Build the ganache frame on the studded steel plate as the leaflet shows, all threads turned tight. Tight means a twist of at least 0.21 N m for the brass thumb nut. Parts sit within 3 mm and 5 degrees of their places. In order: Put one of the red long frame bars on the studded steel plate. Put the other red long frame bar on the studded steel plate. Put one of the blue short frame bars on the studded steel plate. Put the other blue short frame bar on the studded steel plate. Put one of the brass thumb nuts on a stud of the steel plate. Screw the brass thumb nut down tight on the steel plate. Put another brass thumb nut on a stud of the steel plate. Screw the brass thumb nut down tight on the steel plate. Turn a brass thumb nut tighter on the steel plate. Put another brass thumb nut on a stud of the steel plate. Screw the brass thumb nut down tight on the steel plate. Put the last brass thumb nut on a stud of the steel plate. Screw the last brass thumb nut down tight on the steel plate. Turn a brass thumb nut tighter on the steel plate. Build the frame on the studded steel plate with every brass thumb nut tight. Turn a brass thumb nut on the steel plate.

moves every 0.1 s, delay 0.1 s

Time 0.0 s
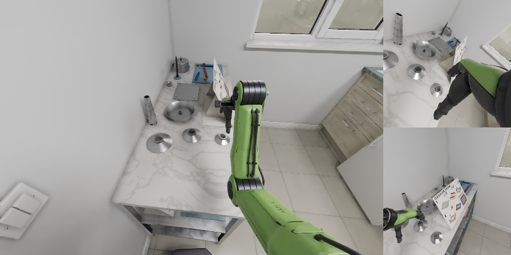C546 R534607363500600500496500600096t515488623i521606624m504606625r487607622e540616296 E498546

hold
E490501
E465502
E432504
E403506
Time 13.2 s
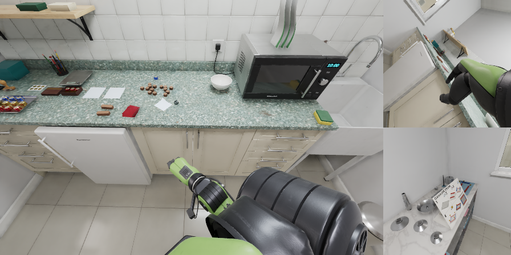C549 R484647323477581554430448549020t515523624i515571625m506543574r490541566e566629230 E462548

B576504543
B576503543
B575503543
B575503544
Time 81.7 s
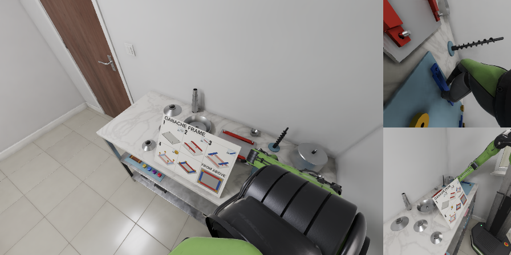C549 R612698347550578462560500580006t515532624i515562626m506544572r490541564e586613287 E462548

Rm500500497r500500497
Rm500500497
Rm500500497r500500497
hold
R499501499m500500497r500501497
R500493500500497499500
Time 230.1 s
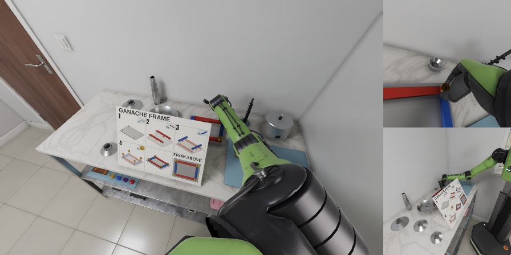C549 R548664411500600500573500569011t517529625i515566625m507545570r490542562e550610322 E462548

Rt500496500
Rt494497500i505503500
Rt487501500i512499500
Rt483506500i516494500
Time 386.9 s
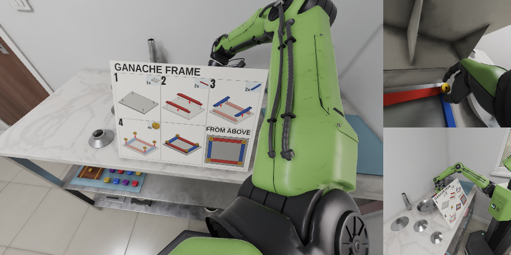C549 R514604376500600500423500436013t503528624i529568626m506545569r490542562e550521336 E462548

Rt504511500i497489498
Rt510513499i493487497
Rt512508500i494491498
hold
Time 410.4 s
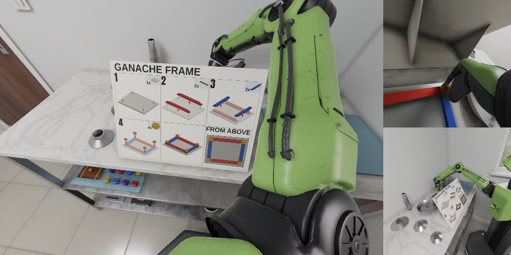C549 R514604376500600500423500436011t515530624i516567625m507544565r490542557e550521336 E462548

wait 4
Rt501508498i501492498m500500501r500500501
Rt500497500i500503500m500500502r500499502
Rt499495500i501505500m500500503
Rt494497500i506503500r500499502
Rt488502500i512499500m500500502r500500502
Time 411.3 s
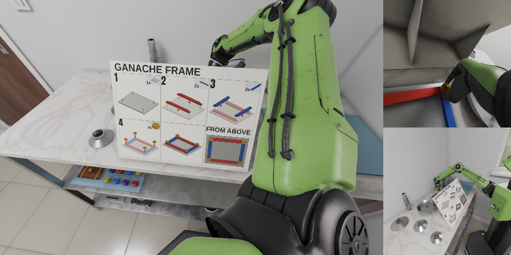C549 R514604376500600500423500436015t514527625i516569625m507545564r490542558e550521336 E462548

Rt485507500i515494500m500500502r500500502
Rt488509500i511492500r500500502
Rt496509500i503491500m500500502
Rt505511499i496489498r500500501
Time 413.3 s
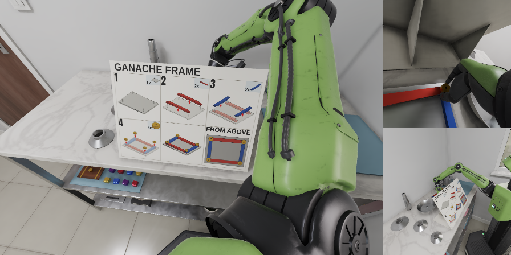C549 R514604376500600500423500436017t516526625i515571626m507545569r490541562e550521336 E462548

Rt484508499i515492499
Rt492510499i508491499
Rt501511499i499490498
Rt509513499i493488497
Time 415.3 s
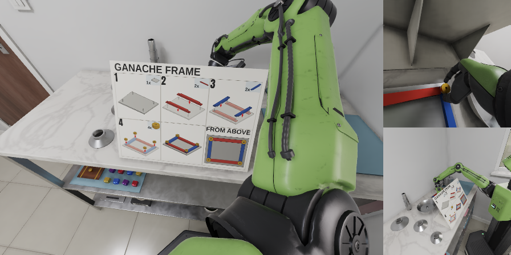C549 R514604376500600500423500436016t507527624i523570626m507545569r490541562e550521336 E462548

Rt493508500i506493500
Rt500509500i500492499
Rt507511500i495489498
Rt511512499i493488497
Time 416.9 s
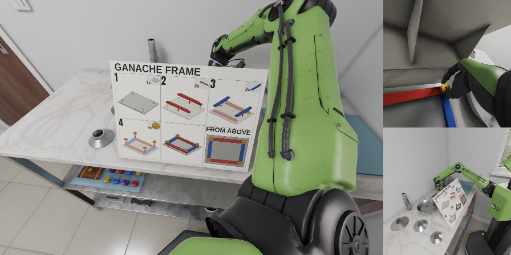C549 R514604376500600500423500436004t502534625i527562625m507545569r490541562e550521336 E462548

Rt497497500i503504500
Rt502495500i499506500
Rt508493500i492507500
Rt513493500i488506500
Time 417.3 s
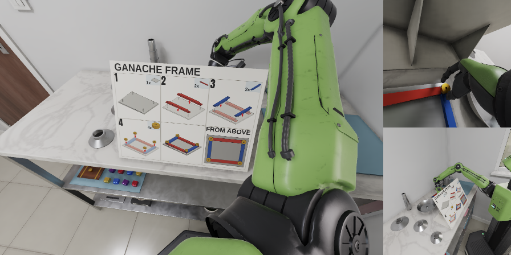C549 R514604376500600500423500436008t500532625i530565625m507545569r490541562e550521336 E462548

Rt501500500i499500500
Rt500500501i499499500m500500501
Rt505497499i494500500m500499504r500499503
Rr500499504
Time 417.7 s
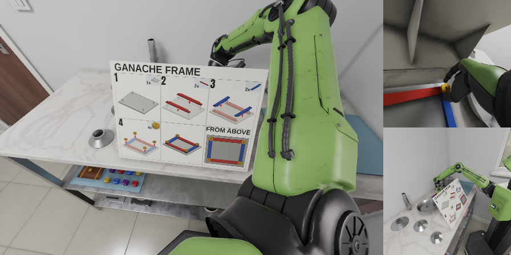C549 R514604376500600500423500436014t506528625i524569626m507545569r490541562e550521336 E462548

Rt507496499m500499504
hold
R500494500t501494500i500505500
R499486500499498500500i500505500
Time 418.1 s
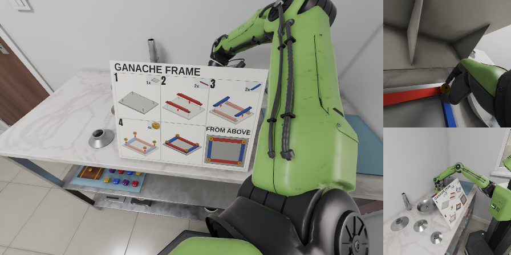C549 R514604376500600500423500436018t515524624i515570625m507544574r490540566e550521336 E462548

R498477500498497499500
R497472498497497498500
R493478494497496497500
R487489489498495497500
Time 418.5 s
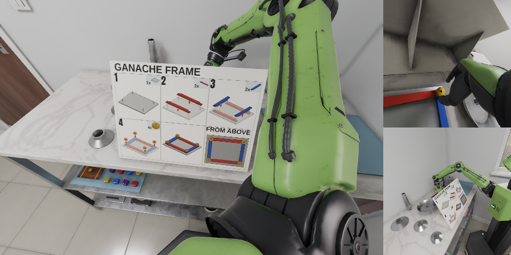C549 R513595376501600497426499433026t515519624i515575626m507544574r490540566e548518335 E462548

R487496489498496496500
R490497491498498497500
R495498495499499498500
hold
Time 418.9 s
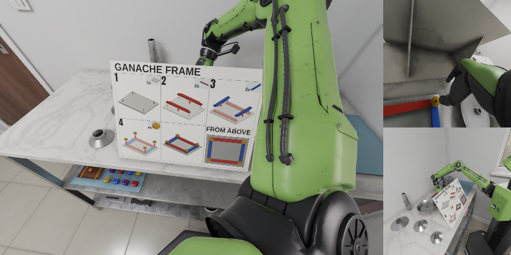C549 R508592372507600495429501429026t515518624i515575626m507544574r490540566e543514334 E462548

hold
hold
B500500498
B500500490
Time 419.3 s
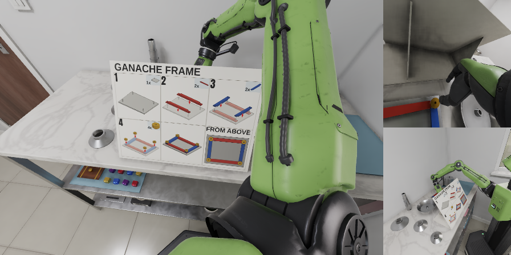C549 R508592372507600494430501429026t515518624i515575626m507544574r490540566e543514334 E462548

B500500476
B500500461
R502500500 B500500449
B500500439
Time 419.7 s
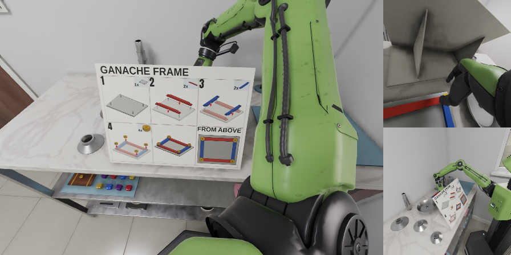C549 R508592371508600494430501429026t515518624i515575626m507544574r490540566e541514335 E462548

B500500432
B500500427
B500500425
B500500426
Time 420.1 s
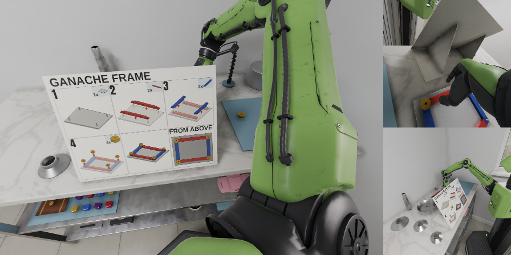C549 R508592372507600494430501429026t515518624i515575626m507544574r490540566e539514335 E462548

B500500431
B500500438
R499500500500500500500 B500500447
B500500459
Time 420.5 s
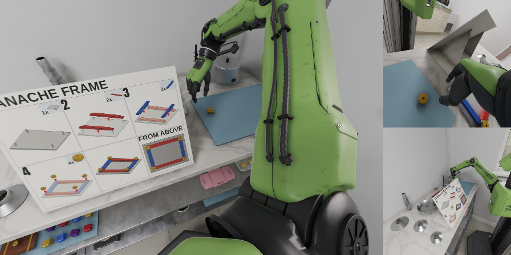C549 R508592372507600494430501429026t515518624i515575626m507544574r490540566e540514335 E462548

B500500472
B500500487
R498500499
hold
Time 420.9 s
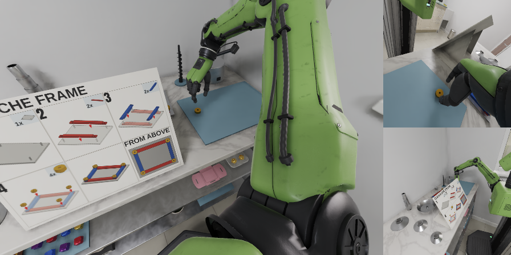C549 R508592372507600494430501429026t515518624i515575626m507544574r490540566e543514334 E462548

hold
hold
R499499499502500502500
R497498497503500505500
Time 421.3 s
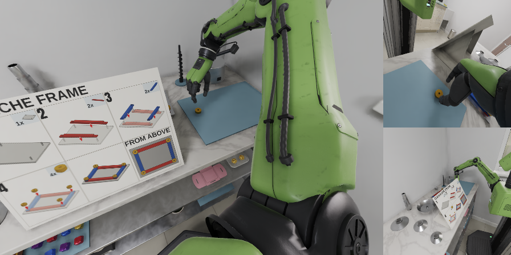C549 R508592371507600494430501429026t515518624i515575626m507544574r490540566e543514334 E462548

R497501497503501505500
R498506498503502504500
R499510499
R500510500501501501500
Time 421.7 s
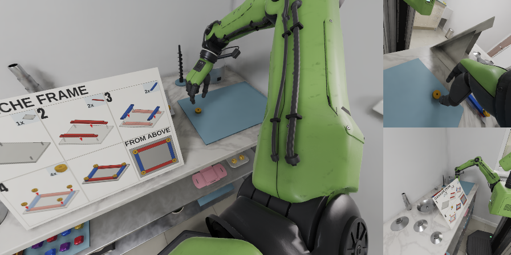C549 R507593371500600499429499430026t515518624i515575626m507544574r490540566e547513333 E462548

R500506500
R500502499
hold
hold
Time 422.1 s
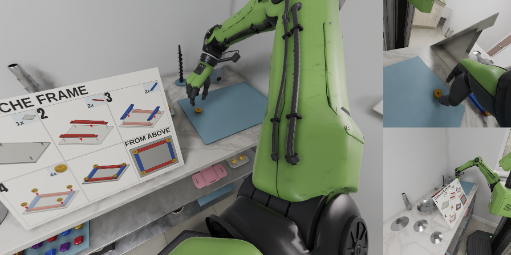C549 R507595370500600499428499430026t515518624i515575626m507544574r490540566e548514334 E462548

R500509500501502500500
R500517500501504500500
R500518499500507500500
R500515499500508500500
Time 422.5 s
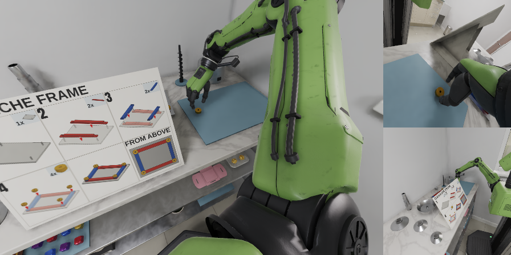C549 R507600370500600500425500434026t515518624i515575626m507544574r490540566e548516334 E462548

R500512500500508500500
R500510500500507500500
R499508500500506500500
R499507500500505500500
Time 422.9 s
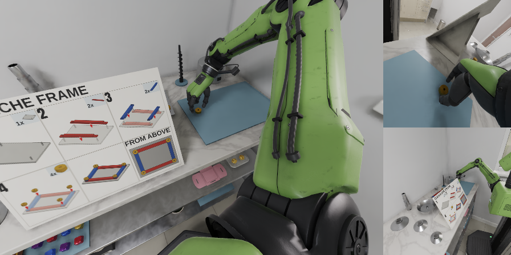C549 R507605370500600500418500443026t515518624i515575626m507544574r490540566e551518334 E462548

R500505500500504500500
R500503500
R500501500500501500500
hold
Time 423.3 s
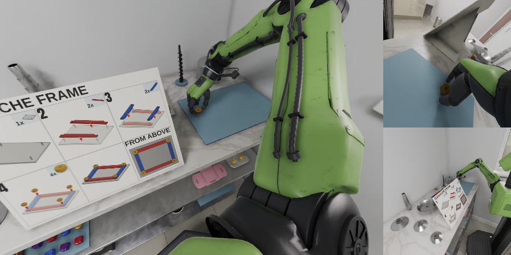C549 R507607370500600500416500446026t515518624i515575626m507544574r490540566e553519334 E462548

R499500500
hold
Rt500505500i500496500
Rt500506500i500495500
Ri500495500
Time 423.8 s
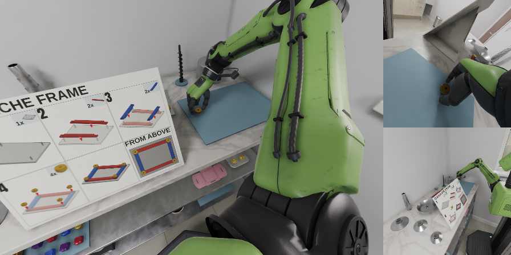C549 R507607370500600500415500447023t515520624i515574626m507544574r490540566e553519334 E462548

Rt500504500i500495500
Rt500504500i500495500
R500500500t500504500i500495500
Rt500504500i500494500
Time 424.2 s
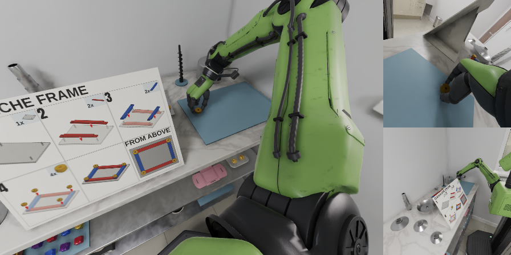C549 R507607370500600500415500447015t515526624i515568626m507544574r490540566e553519334 E462548

Rt500501500i500498500
Rt500505499i500494498m500500499r500500499
Rt501510497i502489496m500500497r500500497
Rt501513496i502487496
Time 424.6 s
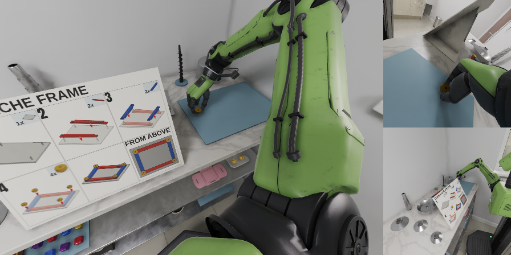C549 R507607370500600500415500447013t515527625i515566625m507544574r490540566e553519334 E462548

Rm500500497r500500497
Rt501513497m500500497r500500497
Rm500500497
Rm500500497r500500497
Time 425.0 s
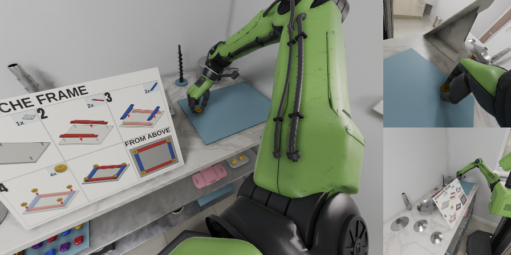C549 R507607370500600500415500447012t515528624i516565625m507544570r490540561e553519334 E462548

R500498500
R499488500499498500500m500500497r500501497
R499476500498496499500
R498471502497500498500m500500497r500501498
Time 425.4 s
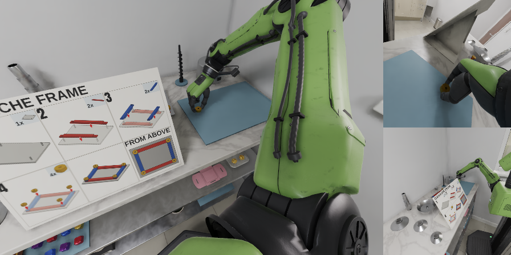C549 R506604370500600499416500445012t515528624i516565625m507544567r490541558e552518334 E462548

R497472504496507497500
R497480506497513496500m500501497r500501498
R497489507497516496500
R496493507497517497500
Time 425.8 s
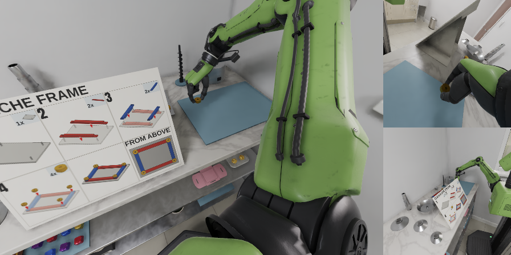C549 R506594372505600494410501456012t515528624i515565625m507545563r490542556e551514332 E462548

R495492507497517497500
R493490507497517497500
R492488508497517497500
R493488507497515497500
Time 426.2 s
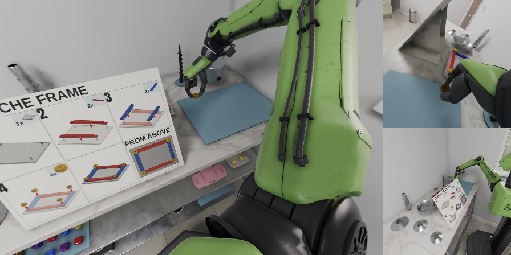C549 R503590375507599488402504480012t515528624i515565625m507545563r490542556e552512331 E462548

R494490506498512497500
R495493504499509498500
R497495502499506499500
hold
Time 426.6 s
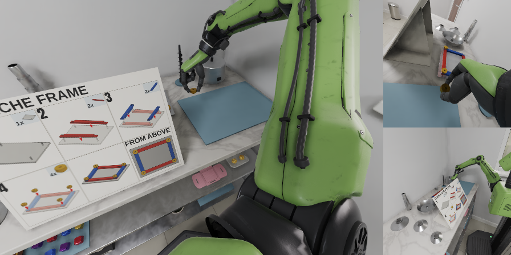C549 R501586377508598483400508497012t515528624i515565625m507545563r490542556e550510330 E462548

R499499500500501500500
hold
hold
R500500500
B500500507
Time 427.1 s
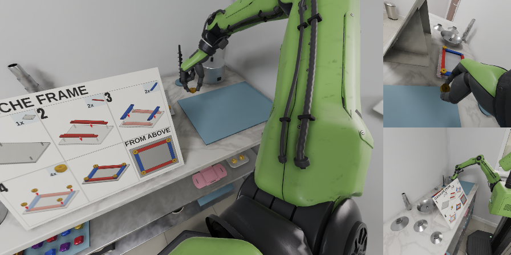C549 R501586377508598483400508498012t515528624i515565625m507545563r490542556e550510330 E462548

B500500521
B500500537
R498500499 B500500550
B500500560
